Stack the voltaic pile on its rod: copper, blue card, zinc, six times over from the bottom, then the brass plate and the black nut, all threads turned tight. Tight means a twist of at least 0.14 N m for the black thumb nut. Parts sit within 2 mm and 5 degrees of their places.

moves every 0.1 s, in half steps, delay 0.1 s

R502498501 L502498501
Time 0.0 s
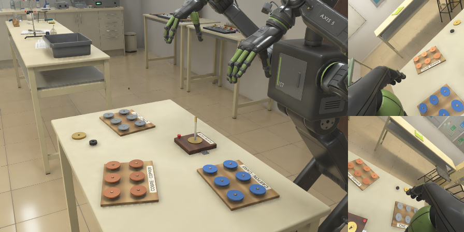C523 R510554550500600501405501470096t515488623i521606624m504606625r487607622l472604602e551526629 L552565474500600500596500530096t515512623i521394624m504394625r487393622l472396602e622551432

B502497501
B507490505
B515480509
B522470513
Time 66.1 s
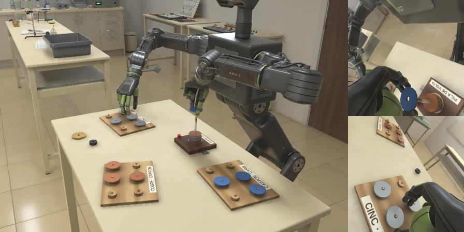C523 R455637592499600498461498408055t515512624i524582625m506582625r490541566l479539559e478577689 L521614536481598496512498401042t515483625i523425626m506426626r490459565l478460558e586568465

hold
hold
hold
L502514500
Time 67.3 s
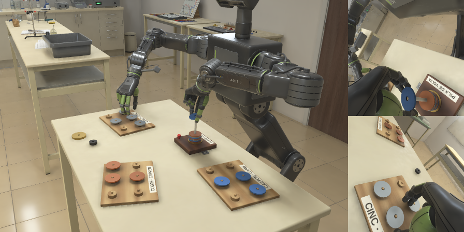C523 R455637592499600498461498408055t515512624i524582625m506582625r490541566l479539559e478577689 L521621536478597495512497401042t515482625i523426626m506425626r490459565l478460558e586571464

hold
L502500500
hold
hold
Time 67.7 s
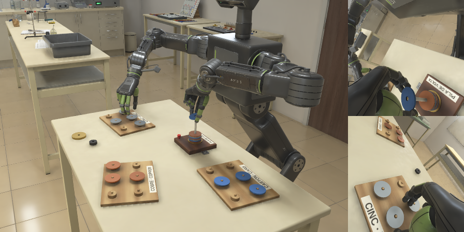C523 R455637592499600498461498408055t515512624i524582625m506582625r490541566l479539559e478577689 L521621536478597495512497401042t515482625i523426626m506425626r490459565l478460558e586570464

hold
L502490501
L502482501499500502500
L504480501498500509500
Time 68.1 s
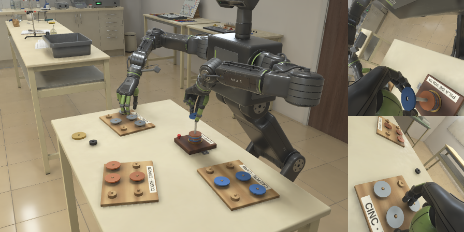C523 R455637592499600498461498408055t515512624i524582625m506582625r490541566l479539559e478577689 L521620536478597495512497401042t515482625i523426626m506425626r490459565l478460558e586570464

L506484500497500513500
L506486500496500516500
L506486500496500516500
L504486501496500516500
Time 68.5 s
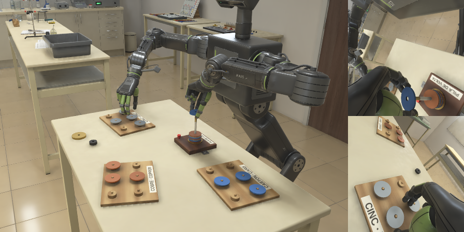C523 R455637592499600498461498408055t515512624i524582625m506582625r490541566l479539559e478577689 L521617536468595492513496401042t515482625i523426626m506425626r490459565l478460558e590570464

L504486501496500516500
L504486501497500513500
L504488501497500511500
hold
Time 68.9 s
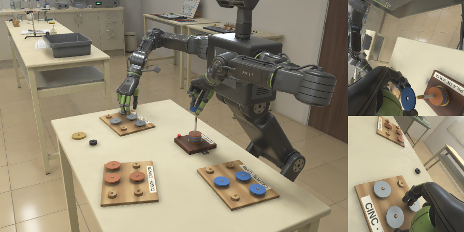C523 R455637592499600498461498408055t515512624i524582625m506582625r490541566l479539559e478577689 L521614536459590489513494401042t515482625i523426626m506425626r490459565l478460558e594570464

hold
hold
L501514498
L500526498
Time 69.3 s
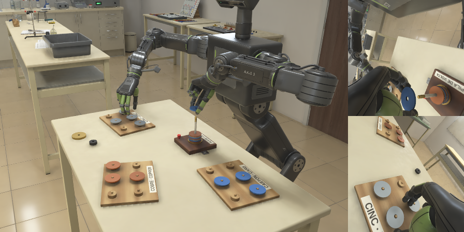C523 R455637591499600498461498408055t515512624i524582625m506582625r490541566l479539559e478577689 L521614536457590489513494401042t515482625i523426626m506425626r490459565l478460558e594570464

L502520500
hold
hold
hold
hold
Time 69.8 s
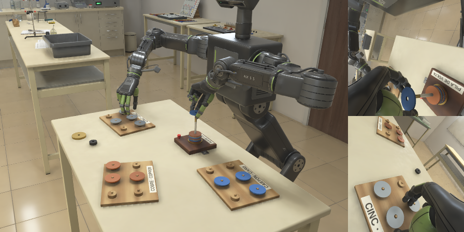C523 R455637591499600498461498408055t515512624i524582625m506582625r490541566l479539559e478577689 L521618535457590489513494401042t515482625i523426626m506425626r490459565l478460558e595571464

L500496500500506500500
L500496500500510500500
L502496500500512498500
L504494501500512498500
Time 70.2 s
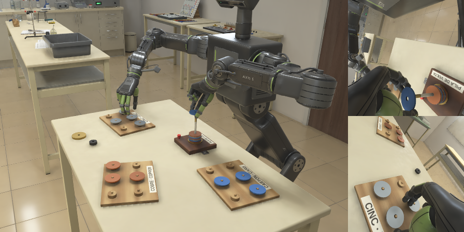C523 R455637591499600498461498408055t515512624i524582625m506582625r490541566l479539559e478577689 L521617535457590491508494401042t515482625i523426626m506425626r490459565l478460558e594572464

L502494501502512500500
L502494500502512500500
L502496500500512498500
L502496500500510498500
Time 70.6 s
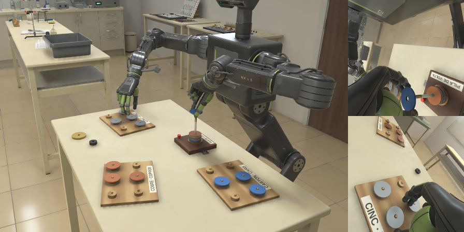C523 R455637591499600498461498408055t515512624i524582625m506582625r490541566l479539559e478577689 L521616535457590495499494400042t515482625i523426626m506425626r490459565l478460558e594572464

L500496500500510498500
L502494501500512500500
L502494500500512500500e492494502
L502496500500512498500
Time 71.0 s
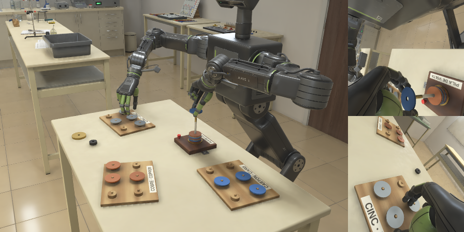C523 R455637591499600498461498408055t515512624i524582625m506582625r490541566l479539559e478577689 L521616535458591499490494401042t515482625i523426626m506425626r490459565l478460558e592572464

L502496500500512498500
L502496500500510500500
L502494500500510500500
L502496501500510498500
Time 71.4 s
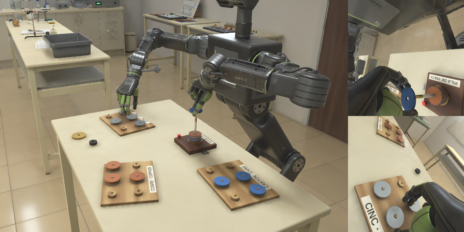C523 R455637591499600498461498408055t515512624i524582625m506582625r490541566l479539559e478577689 L521615535459591502482494402042t515482625i523426626m506425626r490459565l478460558e590571464

L500496502
L500498500500502500500
L502498500
hold
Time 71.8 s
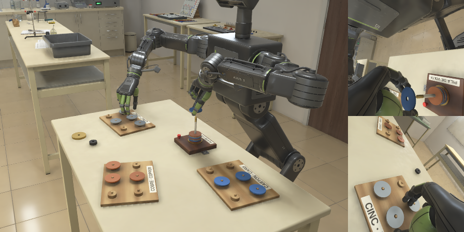C523 R455637592499600498461498408055t515512624i524582625m506582625r490541566l479539559e478577689 L521615535460591504478494403042t515482625i523426626m506425626r490459565l478460558e589571464

hold
L502498501
hold
hold
L502498501
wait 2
L504510501
L505520503
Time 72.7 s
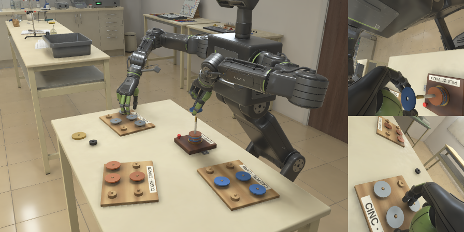C523 R455637592499600498461498408055t515512624i524582625m506582625r490541566l479539559e478577689 L521615535459591504478494403042t515482625i523426626m506425626r490459565l478460558e589571464

L504522501
L502520500
L502514500
L502510501
